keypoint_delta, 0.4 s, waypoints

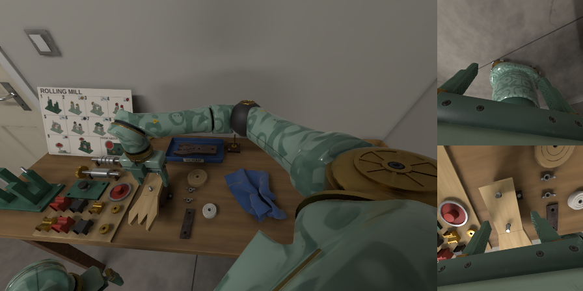R -209 440 318, 0 100 0, 100 0 -8, 72. L -320 595 48, 0 100 0, 70 0 72, 110. Base. Head -46 42. Camera 1374, 0 67 74, 100 0 0

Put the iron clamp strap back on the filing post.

R568491446525499499477499502 L501500500 B500500500
